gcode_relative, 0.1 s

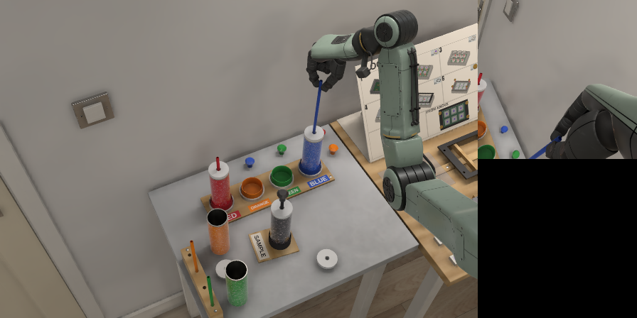R 719 110 358, 6 5 -100, 73 68 8, 0, tips 20 47 149, 21 70 150, 8 53 78, -13 51 69. Camera -217 495 1339, 60 -11 -79, -21 -98 -2

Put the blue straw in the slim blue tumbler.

G91 G1 X-0.1 Y0.0 Z-7.9 A0.0 B0.0 C0.0 S0.1
